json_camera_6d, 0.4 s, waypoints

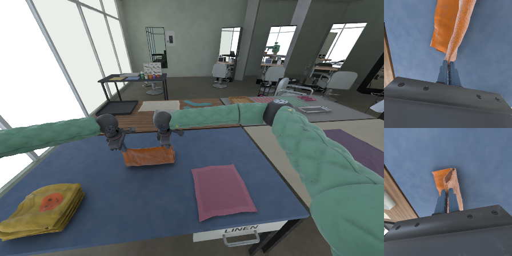R -143 104 753, -4 66 75, 11 75 -66, 6. L -385 120 729, -3 66 75, 11 74 -66, 4. Base. Head -7 33. Camera 1470, 0 -83 -55
{"right": {"position": [-0.143, 0.104, 0.753], "rotation": [0.993, -0.058, 0.101, 0.110, 0.745, -0.658], "gripper": 0.006}, "left": {"position": [-0.385, 0.120, 0.729], "rotation": [0.994, -0.064, 0.094, 0.110, 0.744, -0.659], "gripper": 0.004}, "base": [0.000, 0.000, 0.000], "head": [-0.122, 0.576]}

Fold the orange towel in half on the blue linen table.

{"right": {"position": [-0.138, 0.150, 0.742], "rotation": [0.993, -0.054, 0.103, 0.106, 0.792, -0.601], "gripper": 0.007}, "left": {"position": [-0.381, 0.166, 0.718], "rotation": [0.994, -0.067, 0.091, 0.108, 0.789, -0.604], "gripper": 0.000}, "base": [0.000, 0.000, 0.000], "head": [-0.122, 0.575]}
